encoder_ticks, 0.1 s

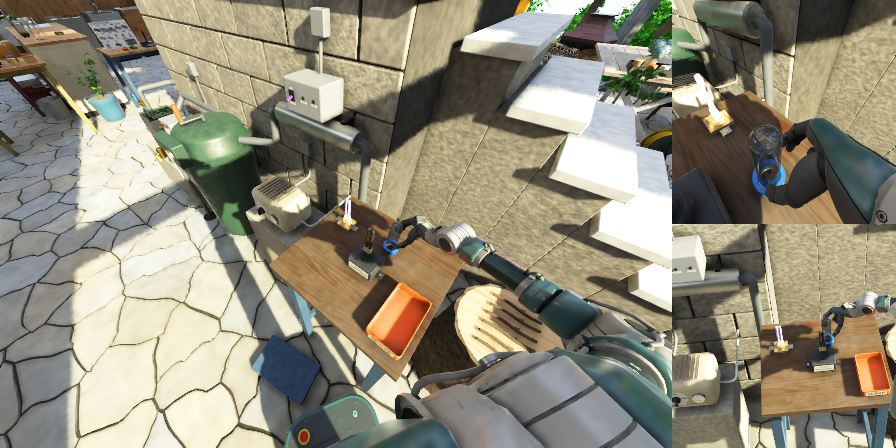R joints -9 61 -7 95 53 -30 55, 514 -397 64, 28 45 -85, 85 -53 -1, 57, tips 15 11 125, 23 82 125, 7 83 126, -10 40 66, -21 39 59. Torso joints 770. Base. Camera 126 -31 689, 63 -21 -75, -32 -95 0
1946,2747,1968,3127,2655,1703,2670,57,15,11,125,23,82,125,7,83,126,-10,40,66,-21,39,59,770,0,0,2048

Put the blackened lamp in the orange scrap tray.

1885,2806,2012,3148,2709,1723,2670,57,15,11,125,23,82,125,7,83,126,-10,40,66,-22,39,59,770,0,0,2048
